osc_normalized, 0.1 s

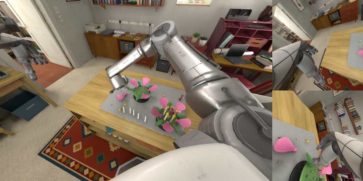R 668 -198 153, 7 -50 -86, 99 -6 11, 20, tips 14 25 134, 17 76 136, 7 47 80, -11 44 71. L 587 193 483, 0 0 -100, -100 0 0, 104, tips 9 10 133, 25 -112 135, 6 -113 135, -11 -113 131. Base. Head -25 47. Camera 129 -32 695, 62 -29 -73, -42 -91 0

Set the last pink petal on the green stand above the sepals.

[0.026, 0.051, -0.112, -0.071, 0.036, 0.082, 0.63, 0.000, 0.000, 0.000, 0.000, 0.000, 0.000, 0.000, 0.000, 0.000, 0.000, 0.000, 0.000, 0.000, 0.000, 0.000, 0.000, 0.000, 0.000, -1.00, 0.000, 0.000, 0.000, 0.000, 0.000, 0.000, 0.000, 0.000, 0.000, 0.000, 0.000, 0.000, 0.000, 0.000, 0.000, 0.000, 0.000]
